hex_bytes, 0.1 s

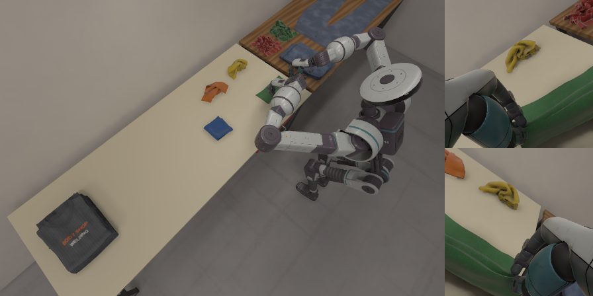R 547 1257 1193, -3 100 2, -73 -4 68, 1, tips 22 48 152, 30 70 154, 6 70 153. L 397 1260 1025, -3 100 2, 74 4 -67, 0, tips 21 -50 151, 29 -71 154, 6 -69 153. Base. Camera 2178, 2 90 43, 100 -2 0

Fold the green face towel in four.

801857843800800800FFF8008008008008008008008008008057AC840800800800FFF800800800800800800800800800800800800
